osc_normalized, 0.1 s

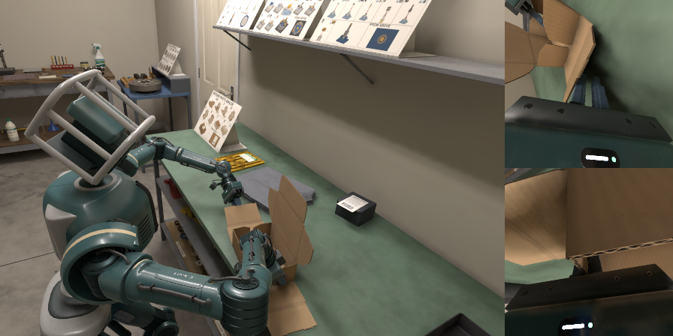R 507 -162 23, 50 3 -86, -1 100 3, 3. L 490 191 36, 11 -80 -59, -20 56 -80, 12. Base. Camera 137 -808 781, 33 83 -45, 94 -35 4

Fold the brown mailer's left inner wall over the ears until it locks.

[0.000, 0.000, 0.000, -0.007, -0.004, 0.001, 1.00, -0.004, -0.052, 0.030, -0.005, -0.020, -0.042, 0.35, 0.000, 0.000, 0.000]
